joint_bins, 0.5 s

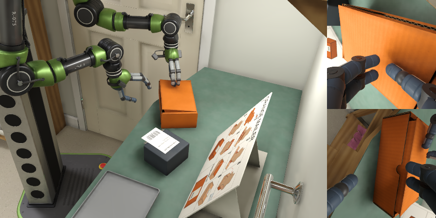R joints -40 -20 111 -2 -86 20, 374 -25 99, 66 24 -71, 67 24 71, 65, tips 0 -41 145, 12 40 147, -12 41 147. L joints -12 7 87 2 -92 -67, 516 36 108, 12 -66 -74, -13 73 -67, 8, tips 0 14 146, 12 -11 147, -12 -11 147. Torso joints 745. Base. Camera 436 -1145 908, 2 78 -62, 100 -1 2

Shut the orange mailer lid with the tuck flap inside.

129 125 132 128 128 127 132 128 128 128 128 128 128 128 128 128 127 128 127 128 129 129 16 128 126 128 128 128 128 128 128 128 128 128 128 128
